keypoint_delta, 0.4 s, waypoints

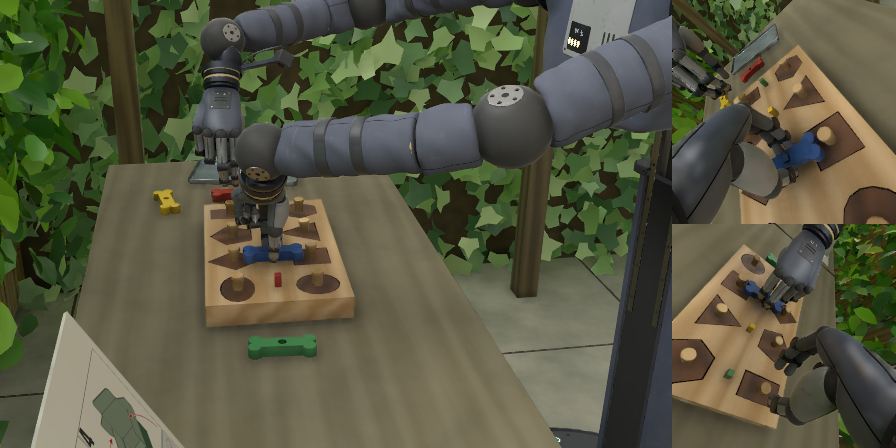R -167 489 1316, 0 100 0, 3 0 -100, 29, tips 14 25 124, 23 69 125, 6 69 125, -10 41 66, -22 39 59. L -89 543 1147, 0 100 5, 14 5 -99, 15, tips 15 -31 124, 23 -60 125, 6 -60 124, -11 -43 56, -22 -42 51. Base. Camera 594, 0 40 92, 100 -1 0

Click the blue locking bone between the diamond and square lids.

R497501500501501504501501495t500500500i500500500m500500500r500500500l501500500 L499497499500499512504501484t504467485i497517493m499516493r500500500l500500500 B500500500
